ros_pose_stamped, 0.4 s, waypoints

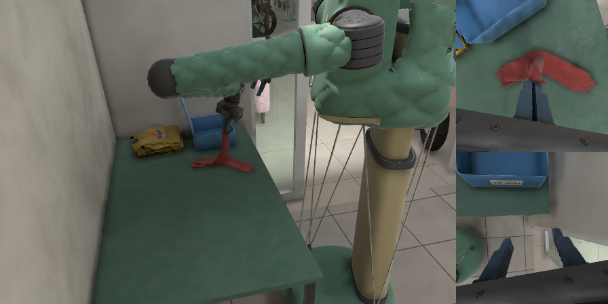R 398 -511 223, 38 -7 -92, 44 -87 24, 60. L 520 -181 172, 24 -8 -97, -88 40 -26, 3. Base. Camera 303 1301 923, 12 -86 -50, -99 -10 -7
right_pose: {position: {x: 0.3978, y: -0.5113, z: 0.2230}, orientation: {x: 0.950, y: 0.246, z: 0.177, w: 0.082}}
right_gripper: {position: 0.0604}
left_pose: {position: {x: 0.5199, y: -0.1814, z: 0.1717}, orientation: {x: -0.539, y: 0.832, z: -0.102, w: 0.080}}
left_gripper: {position: 0.0027}
base: {forward: 0.0000, left: 0.0000, turn_left: 0.000}

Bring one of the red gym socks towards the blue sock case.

right_pose: {position: {x: 0.3978, y: -0.5115, z: 0.2229}, orientation: {x: 0.950, y: 0.246, z: 0.177, w: 0.082}}
left_pose: {position: {x: 0.4467, y: -0.1273, z: 0.0718}, orientation: {x: -0.502, y: 0.860, z: -0.079, w: 0.051}}
left_gripper: {position: 0.0000}
base: {forward: 0.0002, left: -0.0002, turn_left: 0.000}
